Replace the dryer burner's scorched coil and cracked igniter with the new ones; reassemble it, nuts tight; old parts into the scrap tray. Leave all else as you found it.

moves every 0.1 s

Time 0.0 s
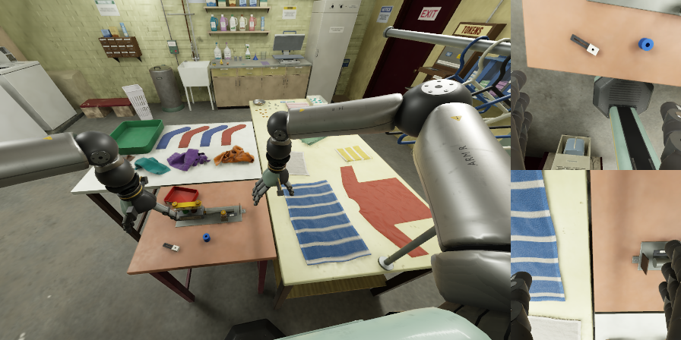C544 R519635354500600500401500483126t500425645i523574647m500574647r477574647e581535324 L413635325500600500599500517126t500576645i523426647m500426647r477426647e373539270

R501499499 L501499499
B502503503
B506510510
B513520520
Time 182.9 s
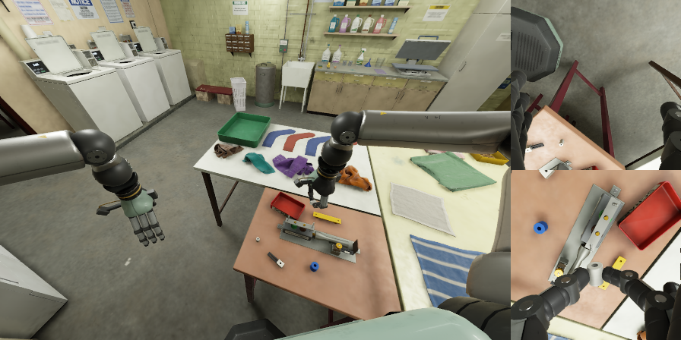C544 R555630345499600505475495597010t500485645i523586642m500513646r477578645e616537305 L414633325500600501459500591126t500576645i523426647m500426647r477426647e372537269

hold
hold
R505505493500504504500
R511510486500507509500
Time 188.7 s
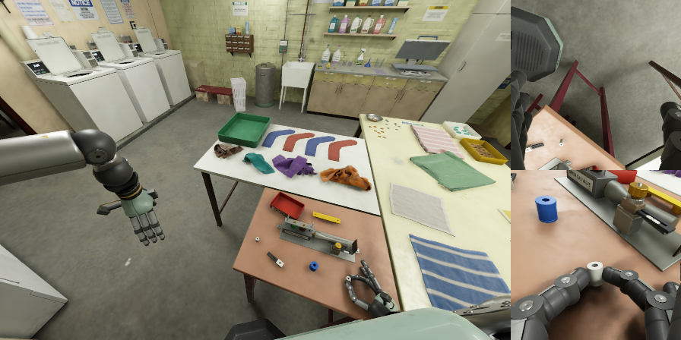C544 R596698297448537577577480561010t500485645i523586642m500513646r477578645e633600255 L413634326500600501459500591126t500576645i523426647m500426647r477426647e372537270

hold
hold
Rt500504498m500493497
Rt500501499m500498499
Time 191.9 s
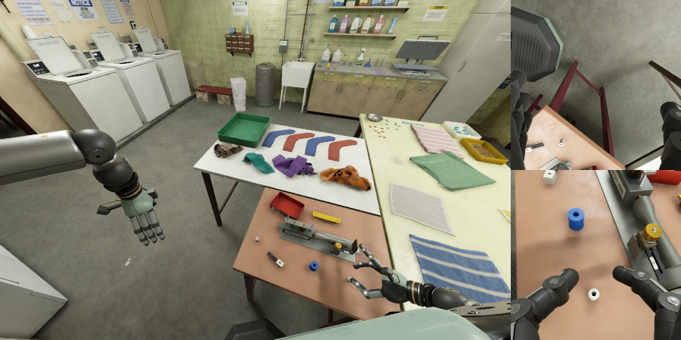C544 R594678299440566545547484587034t500474645i523599632m500525647r477601631e645554256 L413633326500600501458500591126t500576645i523426647m500426647r477426647e372537270

R498488501493488490500
R497488501493488489500
R496489501494488489500
R497489500494488489500
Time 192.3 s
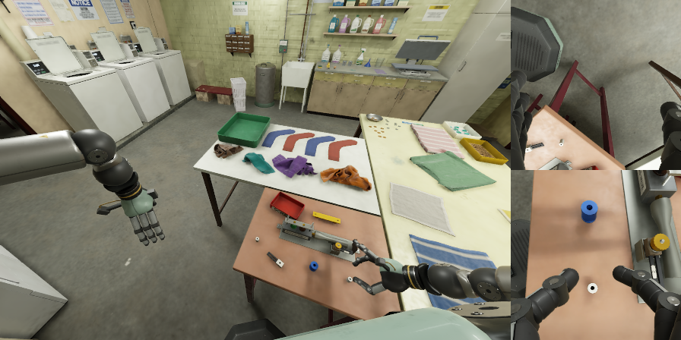C544 R593674299446579528529486595033t500474645i523599632m500525647r477601631e645543255 L413633326500600501458500591126t500576645i523426647m500426647r477426647e372537270

R497489500495488489500
R496489501495488489500
R497489501495489489500
R497489501496489488500
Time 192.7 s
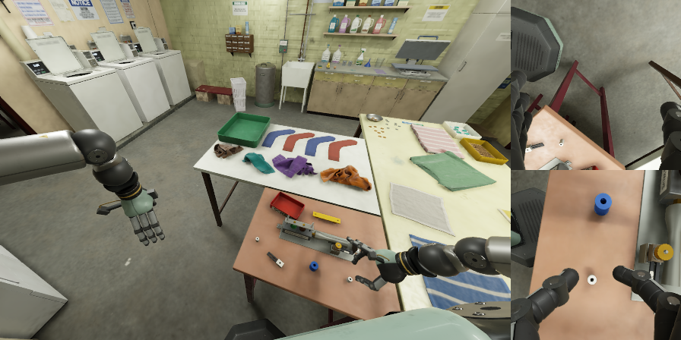C544 R593669300456589514511490599033t500474645i523599632m500525647r477601631e644539255 L413633326500600501459500591126t500576645i523426647m500426647r477426647e372537270

R496489500497488488500
R496489500497488488500
R496489500498488488500
R496489500499488488500
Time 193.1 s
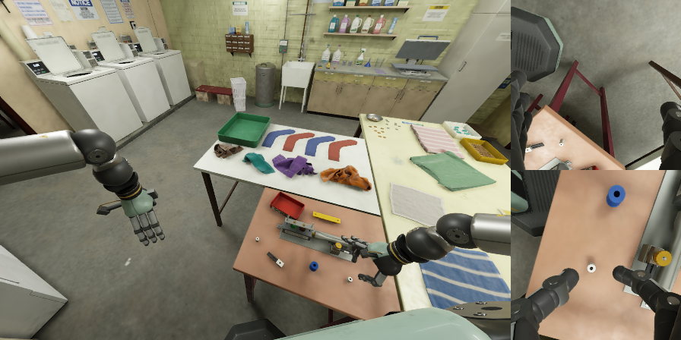C544 R591665300471596504491494599033t500474645i523599632m500525647r477601631e644540257 L413633326500600501459500591126t500576645i523426647m500426647r477426647e372537270

R496489500499488487500
R496489500499489487500
R497490500500489488500
R497490500500488488500
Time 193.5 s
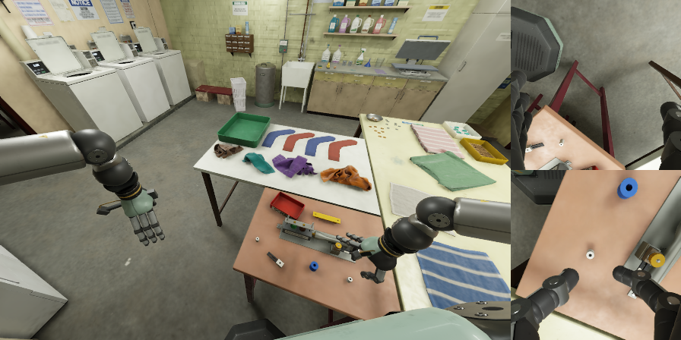C544 R590660301489599500474497596033t500474645i523599632m500525647r477601631e644546260 L413633325500600501459500591126t500576645i523426647m500426647r477426647e372537269

R496490499501489488500
R498493500501494492500
hold
hold
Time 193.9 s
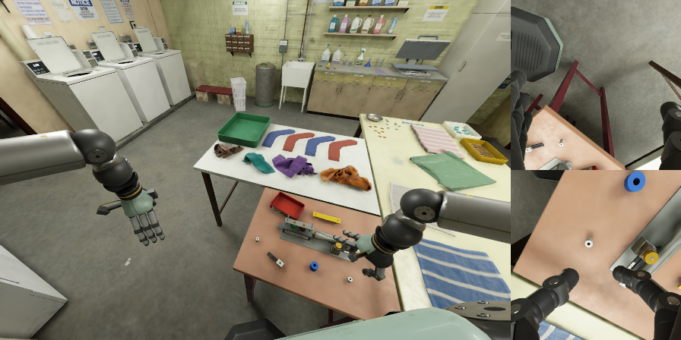C544 R590658301500600500464500593033t500474645i523599632m500525647r477601631e644555263 L413633325500600500459500591126t500576645i523426647m500426647r477426647e372537269

hold
R500500498
hold
Rt500498501i500503498m500502501r500501499
Rt500486504i500496503m500514503r500494504
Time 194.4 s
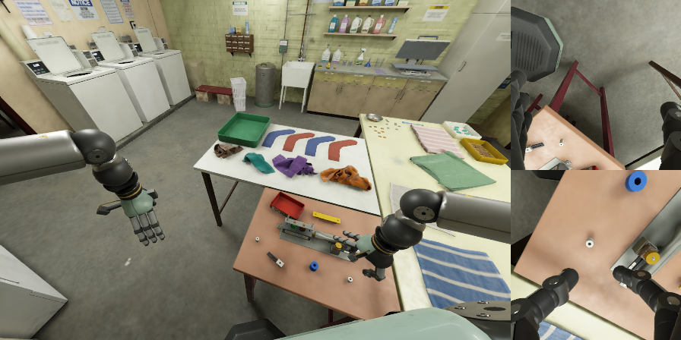C544 R590658301500600500464500593036t500473645i523600631m500526647r477600631e644555263 L413633325500600501458500591126t500576645i523426647m500426647r477426647e372537269

Rt500472505i500486510m500532504r500485511
Rt500460501i500477513m500538500r500478513
Rt500464497i500479511m500535497r500482509
Rt500475496m500522496
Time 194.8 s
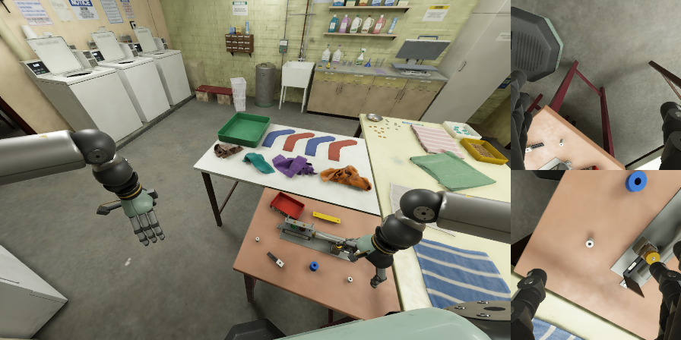C544 R590658301500600500464500593114t500435648i523578645m500567649r477576647e644555263 L413633325500600501458500591126t500576645i523426647m500426647r477426647e372537269

Rt500485496r500496500
hold
hold
R501503498500492500500t500501499i500495501m500497500r500497500
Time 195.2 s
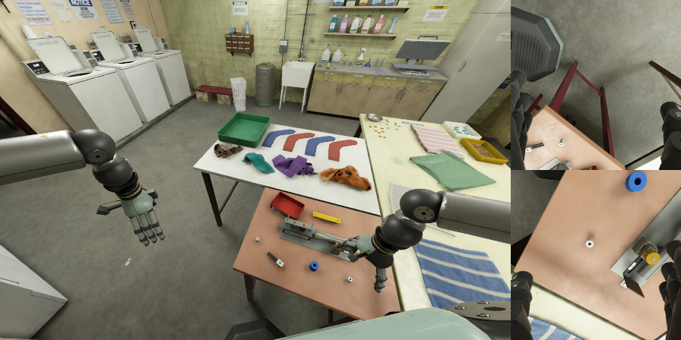C544 R590658301500600500463500593126t500425645i523575646m500573647r477574647e644555263 L413633325500600501459500591126t500576645i523426647m500426647r477426647e372537269

R502507498501484500500t500506499i500492500m500494499r500493500
R502509498501481501500t500509499i500489500m500491499r500490500
R502509498501481501500t500510500i500489500m500490500r500490500
R502508498501482500500t500509500i500490500m500490500r500490500
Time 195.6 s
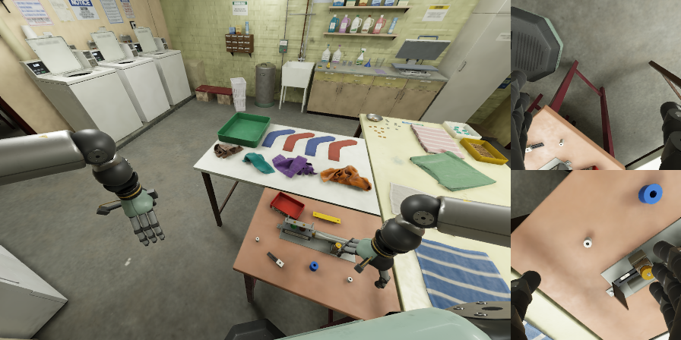C544 R591662300499600501438499579109t500435645i523561647m500562647r477562647e644554262 L413633325500600501459500591126t500576645i523426647m500426647r477426647e372537269

R502508498501482500500t500508500i500490500m500489500r500489500
R501508498500482501500t500506500i500489500m500489500r500489500
R502509498500481501500t500506500i500488500m500489500r500489500
R502509498501482501500t500507500i500488500m500489500r500489500
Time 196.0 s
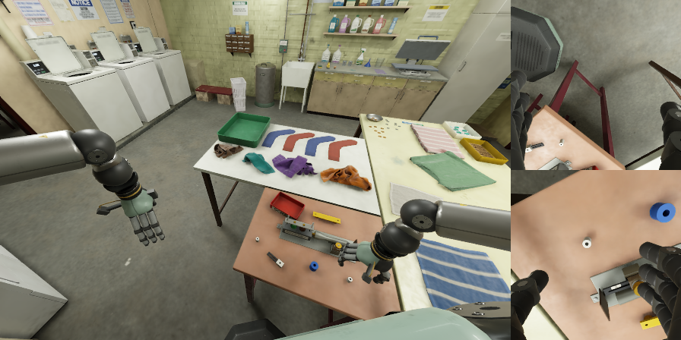C544 R592666300498600501419498559089t500443646i523548647m500549647r477549647e644555262 L413633325500600501459500591126t500576645i523426647m500426647r477426647e372537269

R502509498501482501500t500508499i500488500m500488500r500489500
R502508498501482500500t500509499i500489500m500488500r500489500
R502508498501481500500t500509500i500489500m500488500r500488500
R502509498500481501500t500510500i500488500m500488500r500488500
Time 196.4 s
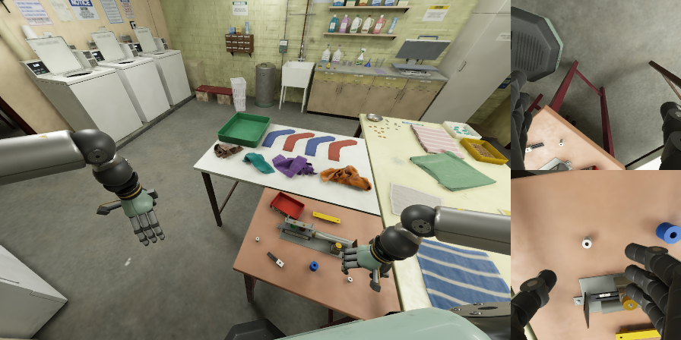C544 R593670300497600501406497534066t500452645i523535647m500535647r477536647e644556262 L413633325500600501459500591126t500576645i523426647m500426647r477426647e372537269

R502509498500482501500t500510500i500488500m500488500r500488500
R502508499501482501500t500510500i500489500m500489500r500488500
R502508498501482500500t500510500i500495500m500495500r500494500
R502508498500481500500t500511500i500496500m500496500r500495500
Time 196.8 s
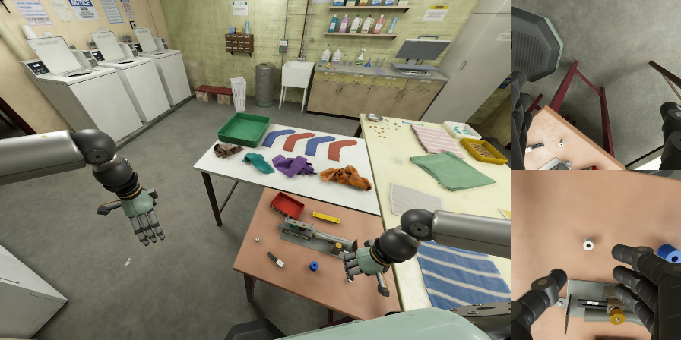C544 R594674299496600501400496507044t500463645i523524647m500524647r477524647e644557262 L413633325500600501458500591126t500576645i523426647m500426647r477426647e372537269

R502509498500481501500t500512500
R502509498500481501500i500499500m500499500r500499500
R502509498500482500500t500511497i500494498m500493498r500494498
R501508499500482501500t500501500i500499500m500499500r500500499
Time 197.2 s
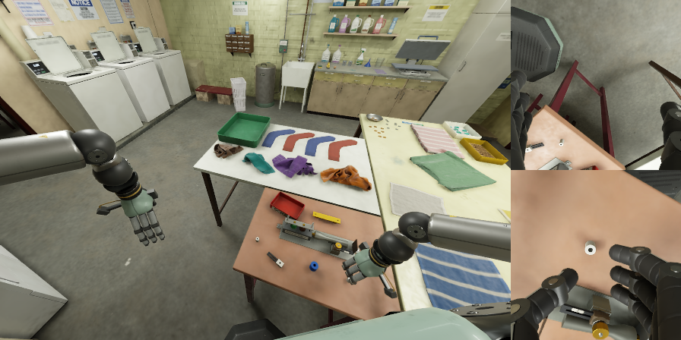C544 R595679299495600499402495479029t500474644i523520646m500520646r477520646e644560263 L413633325500600501459500591126t500576645i523426647m500426647r477426647e372537269

R502508499500482501500t500503500i500501500r500501500
R502509498500483500500t500509498i500497499m500497499r500497499
R501509498500485500500t500520493i500490497m500491497r500490497
R500509498500490500500t500500501i500501501m500502501r500501501
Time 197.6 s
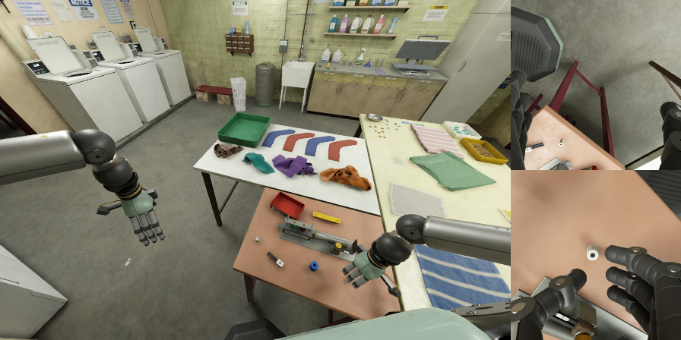C544 R595683299495600497410494456014t500485642i523516645m500516645r477516644e644563263 L413633325500600501459500591126t500576645i523426647m500426647r477426647e372537269

R500509499m500505501
R501510499i500507502
R500510499
R500510499
